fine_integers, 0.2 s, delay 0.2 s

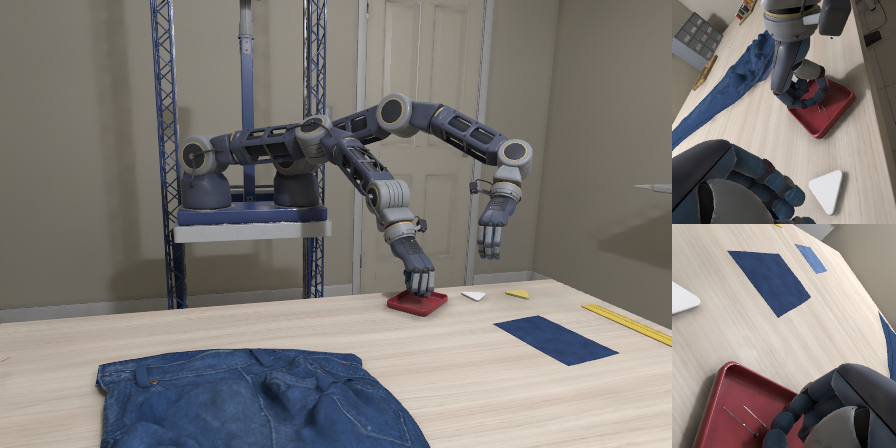R 809 268 13, 0 0 -100, 98 18 0, 0, tips 15 32 90, 16 43 92, 6 37 57, -8 35 51. L 773 440 88, 0 0 -100, -64 77 0, 9, tips 13 -29 105, 18 -50 105, 3 -50 105, -10 -51 103. Camera 1581 -114 325, -95 26 -19, 26 97 1
80899,26761,1336,20168,24077,59,0,1482,3228,9035,1589,4319,9181,561,3667,5662,-840,3511,5069,77300,44045,8764,10684,-29529,-57,865,1251,-2852,10481,1751,-4990,10546,326,-4965,10540,-1045,-5053,10252

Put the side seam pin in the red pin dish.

80912,26741,504,20160,24090,71,0,1492,3522,8924,1633,3963,8976,555,3652,5606,-838,3509,5079,77289,44058,8767,10686,-29528,-54,855,1322,-2803,10508,1751,-5053,10553,328,-4959,10492,-1043,-5058,10249
